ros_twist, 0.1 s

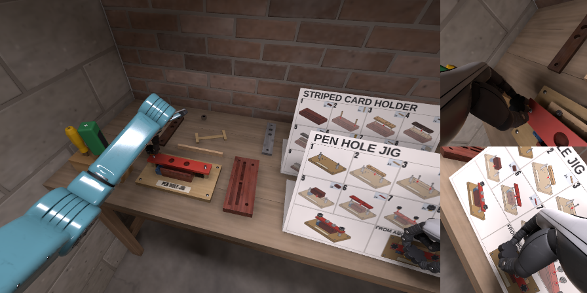R 268 -427 973, 0 0 -100, 98 17 0, 15, tips 16 25 124, 16 67 125, 7 45 64. L 591 234 971, 0 1 -100, -54 -84 -1, 15, tips 15 -25 124, 16 -67 125, 6 -45 63. Base. Head 0 45. Camera 126 0 1441, 71 0 -70, 0 -100 0

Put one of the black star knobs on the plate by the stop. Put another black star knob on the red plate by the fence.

right_twist: {linear: {x: 0.000, y: 0.000, z: 0.000}, angular: {x: 0.00, y: 0.00, z: 0.00}}
right_gripper: {position: 0.000}
right_thumb: {thumb_x: 0.000, thumb_y: 0.000, thumb_z: 0.000}
right_index: {index_x: 0.000, index_y: 0.000, index_z: 0.000}
right_middle: {middle_x: 0.000, middle_y: 0.000, middle_z: 0.000}
left_twist: {linear: {x: 0.000, y: 0.000, z: 0.000}, angular: {x: 0.00, y: 0.02, z: 0.03}}
left_gripper: {position: 0.000}
left_thumb: {thumb_x: 0.000, thumb_y: 0.000, thumb_z: 0.000}
left_index: {index_x: 0.000, index_y: 0.000, index_z: 0.000}
left_middle: {middle_x: 0.000, middle_y: 0.000, middle_z: 0.000}
cmd_vel: {linear: {x: 0.000, y: 0.000}, angular: {z: 0.00}}
head: {pan: 0.00, tilt: 0.00}
